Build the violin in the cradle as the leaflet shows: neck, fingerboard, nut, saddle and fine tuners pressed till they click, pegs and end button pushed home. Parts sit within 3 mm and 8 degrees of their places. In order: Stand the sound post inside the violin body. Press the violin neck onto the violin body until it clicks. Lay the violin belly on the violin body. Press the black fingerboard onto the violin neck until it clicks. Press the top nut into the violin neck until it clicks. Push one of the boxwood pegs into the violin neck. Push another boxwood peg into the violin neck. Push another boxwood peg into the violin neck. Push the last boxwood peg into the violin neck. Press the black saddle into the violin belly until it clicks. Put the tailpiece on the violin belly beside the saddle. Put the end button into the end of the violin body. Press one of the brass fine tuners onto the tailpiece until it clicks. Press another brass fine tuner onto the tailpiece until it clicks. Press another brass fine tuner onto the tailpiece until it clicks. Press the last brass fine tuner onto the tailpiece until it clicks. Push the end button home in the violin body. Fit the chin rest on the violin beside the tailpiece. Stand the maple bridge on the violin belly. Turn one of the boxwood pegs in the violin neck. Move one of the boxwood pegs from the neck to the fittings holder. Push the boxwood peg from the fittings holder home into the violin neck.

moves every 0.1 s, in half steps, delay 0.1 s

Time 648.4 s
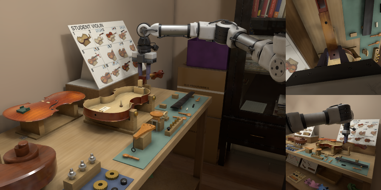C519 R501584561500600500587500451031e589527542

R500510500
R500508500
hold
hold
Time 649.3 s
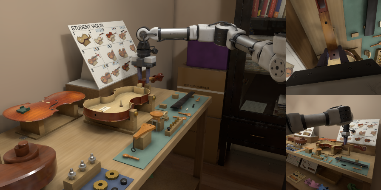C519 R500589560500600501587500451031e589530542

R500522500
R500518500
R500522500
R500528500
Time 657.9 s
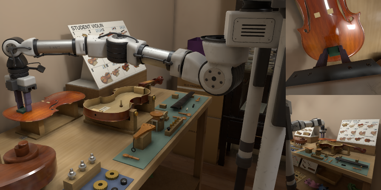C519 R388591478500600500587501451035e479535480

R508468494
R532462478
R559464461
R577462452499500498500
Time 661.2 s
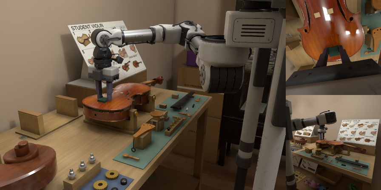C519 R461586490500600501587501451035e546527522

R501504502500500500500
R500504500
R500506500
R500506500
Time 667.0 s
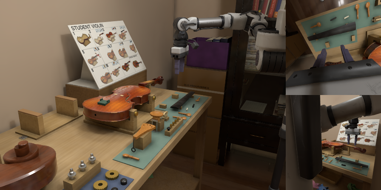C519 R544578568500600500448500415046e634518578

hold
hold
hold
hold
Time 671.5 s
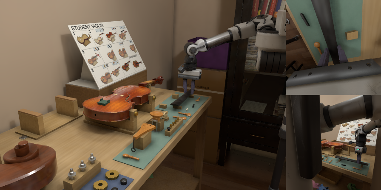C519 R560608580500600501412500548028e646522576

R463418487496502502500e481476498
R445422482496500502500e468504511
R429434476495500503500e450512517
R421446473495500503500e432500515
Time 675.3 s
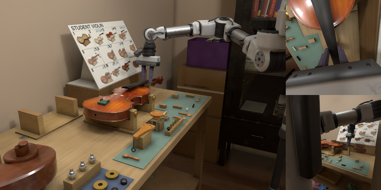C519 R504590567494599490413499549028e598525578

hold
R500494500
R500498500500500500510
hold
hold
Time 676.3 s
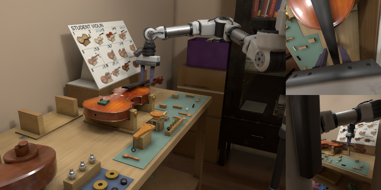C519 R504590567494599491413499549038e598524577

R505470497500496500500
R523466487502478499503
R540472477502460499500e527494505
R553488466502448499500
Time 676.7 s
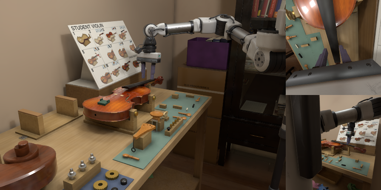C519 R506585566495599491410499543038e599522577

R560504463504444498500
R562514462504442498500
R560518463502442499500
R560524463502442499500
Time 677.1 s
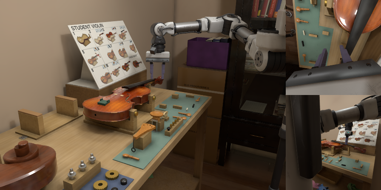C519 R518584559499600493400499503041e608522579

R558526464504442500500
R556528465503442501500
R554532465503442501500
R553536466503442501500
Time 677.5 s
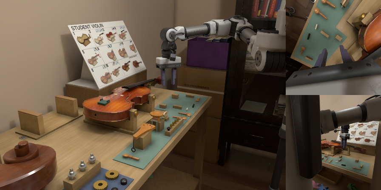C519 R531590551501600496408499460041e616524581

R551538467503442501500
R549540468503442501500
R547544469501442502500
R539546475502448504500
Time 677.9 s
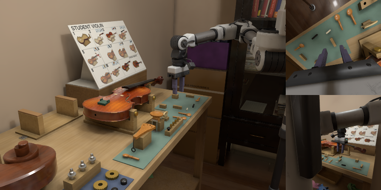C519 R542598544502600499434500425041e623529582

R532544478502454504500e519528502
R520532486501466502500e512524503
R512522492500478500500
R505510497500490500500
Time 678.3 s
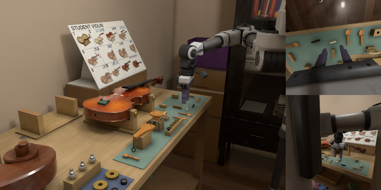C519 R549607539500600500463500407041e627534582

R502504499
hold
hold
R500518500
R500536500
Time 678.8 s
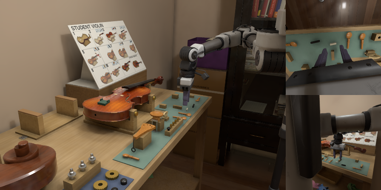C519 R550609539500600500467500405041e628535582

R499538498
R499532498
R500518500
hold
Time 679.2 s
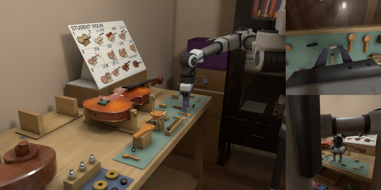C519 R550616539500600500467500405041e626539583

hold
R500500500500500500460
hold
hold
hold
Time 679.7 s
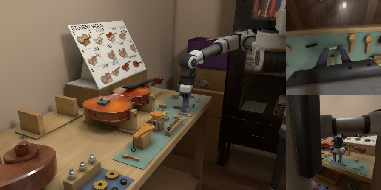C519 R550617539500600500467500405030e626539583

hold
hold
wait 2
R497482504500504500500
R494462510500510500500
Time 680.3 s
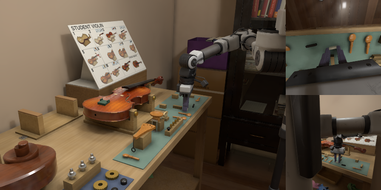C519 R550616539500600500467500406023e626539583

R482450524500530500500
R470446541500550500500
R462446551500560500500
R459446555500564500500
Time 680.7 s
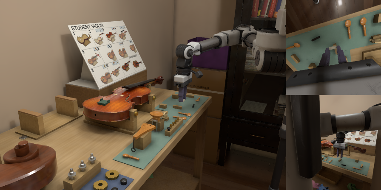C519 R545605545500600500443500418023e627534582

R458450555500564500500
R455452559502564499500
R456454561502564499500
R454456562500564500500e471482496
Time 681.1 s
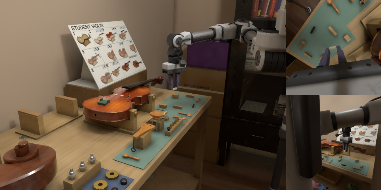C519 R535594558500600500411500454023e623528581

R454460562500564500500e470486497
R452466562500564500500
R451470565503562501500
R452478567503562501500
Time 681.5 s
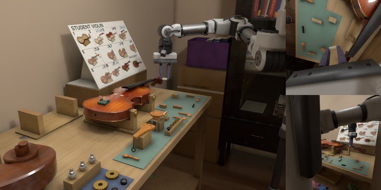C519 R525586571500600500400500501023e616524580

R453494564502560499500
R458510555500554500500
R470520539501540502500
R483520521503526501500
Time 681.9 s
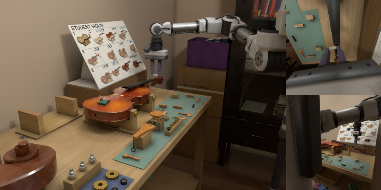C519 R515585584500600500409500542023e607523579

R495512509
hold
R500502500500500500500
hold
R499502498
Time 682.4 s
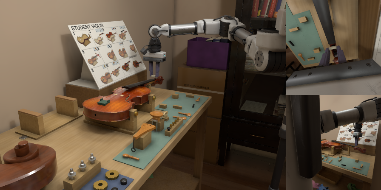C519 R514588585500600501413500549023e604524579

R498510496
R497520495498502501500
R498524496
R499524498
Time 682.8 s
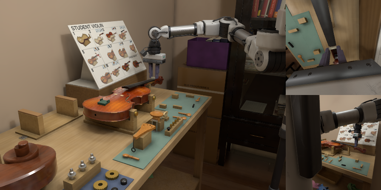C519 R514590585500600500413500550023e604525579

R500522500
R500528500
R501528502
R501526502
R501512502
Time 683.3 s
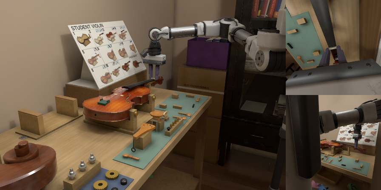C519 R514591585499600500413499550023e604526580

R501498502
R500494500502500499500
hold
hold
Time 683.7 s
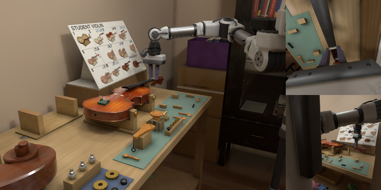C519 R514591584500600500413500550023e604526579

R501496502
R501500502500500500510
hold
hold
hold
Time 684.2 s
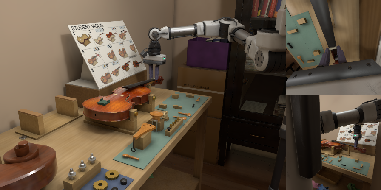C519 R514591585499600500413499550025e604526579

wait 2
R499498498
R500484500
R505470497500500500495
R533470491499498498500
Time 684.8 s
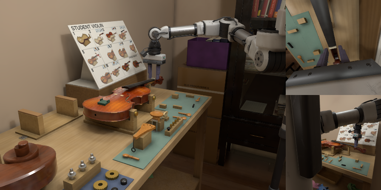C519 R514590585499600500413499550033e604525579

R563482483498498496500
R583500479497498495500
R592518474496498495500e580502504
R594530473496498495500e580510502
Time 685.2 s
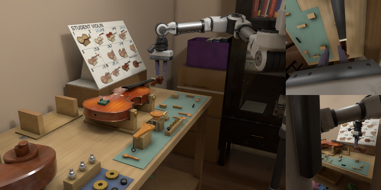C519 R525586582501600500413501549028e615521580

R592536474497498493500e577510499
R589540473497496493500
R589542473496496495500
R588546476496498495500
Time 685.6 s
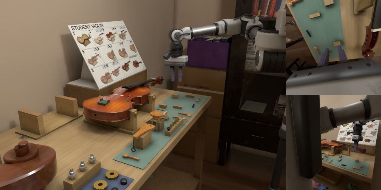C519 R545593576505600498412506547028e632523580

R585548478497498495500
R574546478497498495500
R564544481497498495500
R545534488
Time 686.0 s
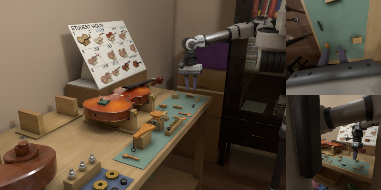C519 R563603572508600496411509545028e647525577

R527522492498500496500
R512510497
hold
hold
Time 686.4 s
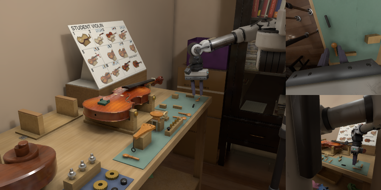C519 R570609570511599495411512545028e651527576

R500518500
R500536500
R500540500
R500532500
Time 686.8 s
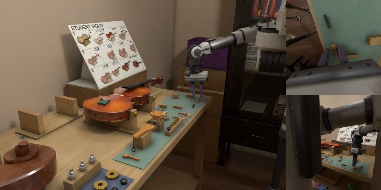C519 R570612570511599495411512545028e650528577

R500518500501500502500
hold
hold
R500500500500500500472
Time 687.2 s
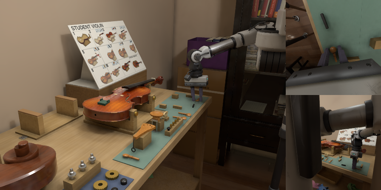C519 R570617570510599495411511545028e650531577

hold
hold
hold
hold
hold
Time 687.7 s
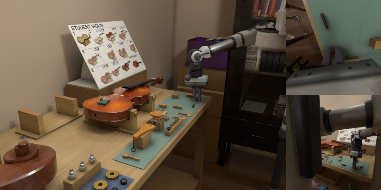C519 R570617570510599495411511545008e650531577

hold
hold
R500500500500500500521
hold
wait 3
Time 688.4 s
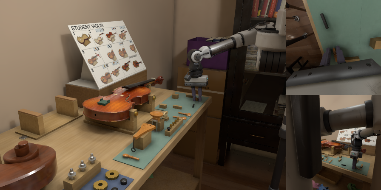C519 R570617570510599495411511545026e650531577

hold
R500492500
R500476500
R503458507502500504494e524484489
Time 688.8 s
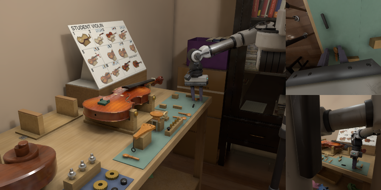C519 R570615570510599495411511545029e650530577

R508444516506500513500
R511450519508500516500
R511470519506500513500
R507490514503498507500
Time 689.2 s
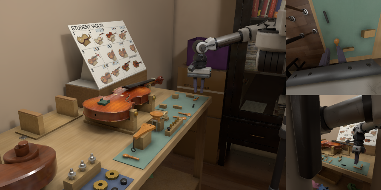C519 R572605573502600500411502545023e658526573

hold
R501500502
hold
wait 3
R494512505500508500500
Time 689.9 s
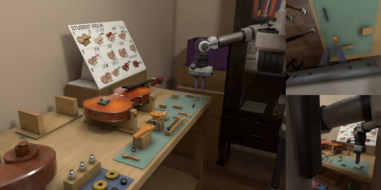C519 R573604574500600500410500544023e661526571

R488522508500514500494
R488522508500516500500
R493516508500516500500
R495508504500510500500
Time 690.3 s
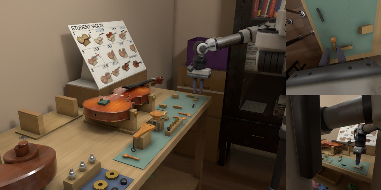C519 R571608576500600500414500552023e659528573

R498504501
hold
hold
hold
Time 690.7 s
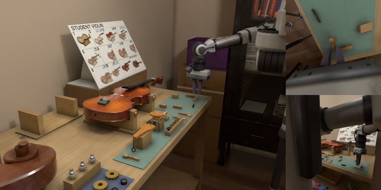C519 R570609576500600500417500555017e658528573

hold
R500518500
R500534500500502500500
R500538500
R500530500
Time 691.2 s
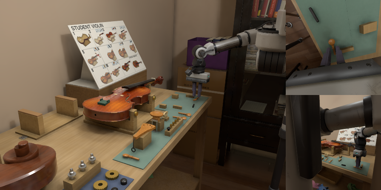C519 R570614576500600500417500556017e658530574

R500516500
R500506500
hold
R500500500500500500484
hold
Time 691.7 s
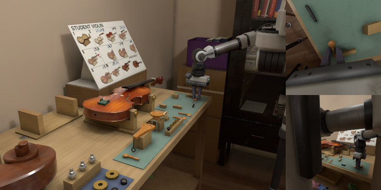C519 R570617576500600500417500556017e657532575

hold
hold
hold
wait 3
R496482502500498500500
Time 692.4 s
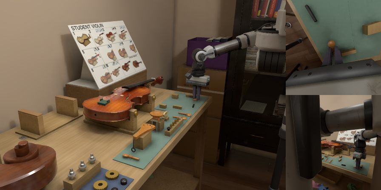C519 R570617576500600500417500556009e657532575

R491466504501492502500
R479464508502472504500
R467468514503452507500
R455472517504444509500
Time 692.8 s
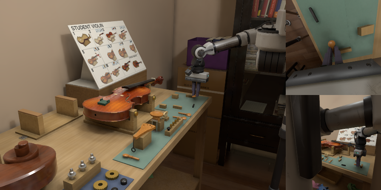C519 R568611577498600501412498548009e656530574

R451474519502440510500
R449476519502438510500
R449478518501438511500
R449480518501440511500
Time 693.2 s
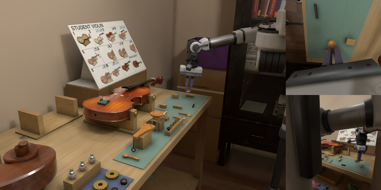C519 R558606581491600501401491505009e652531577

R447482519498440510500e467528515
R449484518498438510500
R449486518498438510500
R449488518495440509500
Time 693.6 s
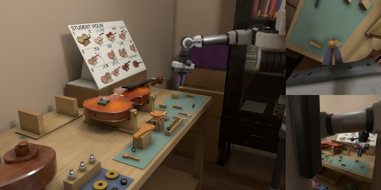C519 R547602585485599494409484461009e645536580

R449490518494440507500
R453494518494442507500
R457496516494448507500
R468500511495462504500
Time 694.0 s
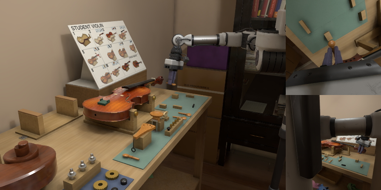C519 R536599588485597483436478427009e634540582

R481502507497476504500
R493502503
R498500501500498500500
hold
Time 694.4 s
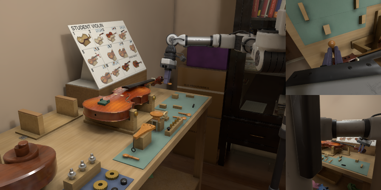C519 R531599590487597478453474416009e627543583

hold
R493500503
R488498508
R488500508
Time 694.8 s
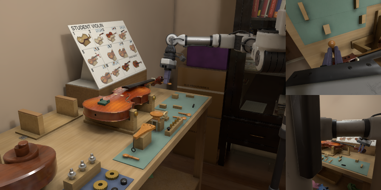C519 R530599590487597478452474416009e626543583

R492500506
hold
hold
hold
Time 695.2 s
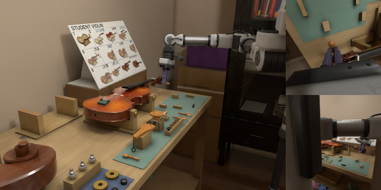C519 R528599591487597478452474416009e624543583

R493500503
R484500508
R483500510
R486500509500498500510
R492500506500498500506
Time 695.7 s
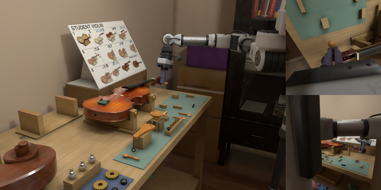C519 R526599593487597478452474416009e621543583

R496500502
hold
R501498502
R505490502
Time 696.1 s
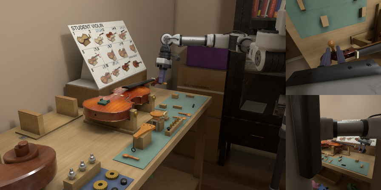C519 R525599593487597477453474416018e620543583

R512484497500500500507
R525486482
R535494466
R534502460
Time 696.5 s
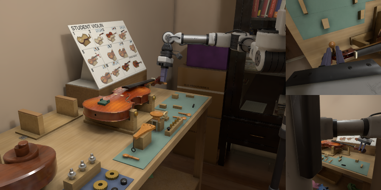C519 R528597592487597477453474416015e623542583

R525510459
R509514476500500500500
R497512493
R490506502
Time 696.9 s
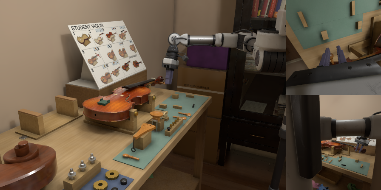C519 R533598584487597478453475415022e630542583

R487500506
R490498507
R490500507
hold
